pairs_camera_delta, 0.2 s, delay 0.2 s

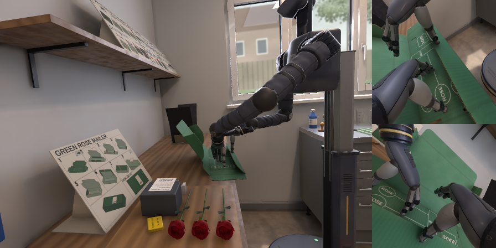R 216 140 1294, -38 91 15, -92 -38 3, 96, tips 15 -15 122, 21 105 124, 4 106 125, -12 107 122, -28 104 102. L 204 208 1198, 15 99 7, -7 8 -99, 90, tips 15 6 125, 21 -99 126, 4 -100 125, -13 -100 122, -28 -100 105. Base. Camera 393, -8 -99 -13

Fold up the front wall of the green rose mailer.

R: position x=-13 y=+16 z=+7 rotation rx=+0.3 ry=-0.1 rz=+0.8 grip=-4 thumb thumb_x=-5 thumb_y=+17 thumb_z=+4 index index_x=+0 index_y=+0 index_z=+0 middle middle_x=+0 middle_y=+0 middle_z=+0 ring ring_x=+0 ring_y=+0 ring_z=+0 little little_x=+0 little_y=+0 little_z=+0 | L: position x=+5 y=+13 z=-5 rotation rx=-2.8 ry=+1.0 rz=-1.2 grip=-15 thumb thumb_x=+0 thumb_y=-1 thumb_z=+0 middle middle_x=+3 middle_y=+12 middle_z=+3 little little_x=+0 little_y=+0 little_z=+0 | base forward=+0 left=+0 turn_left=+0.0
